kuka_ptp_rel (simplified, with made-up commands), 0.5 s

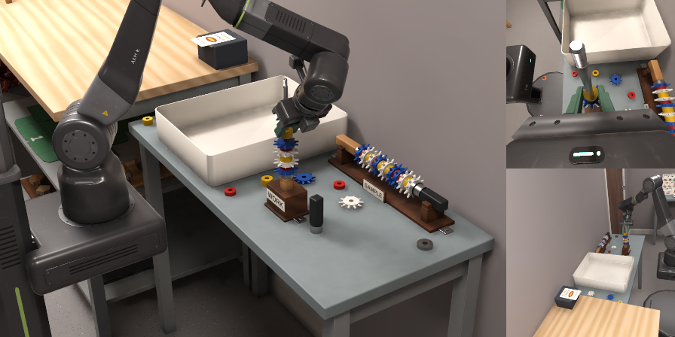R joints 31 36 81 34 87 50, 456 -158 205, 1 66 -75, 100 -1 0, 27. Torso joints 422. Base. Camera -380 -1478 979, 43 76 -49, 86 -51 -4

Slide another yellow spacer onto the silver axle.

PTP_REL {A1 0.08, A2 0.95, A3 0.43, A4 0.09, A5 -0.98, A6 -0.80}
GRIP(41.8)
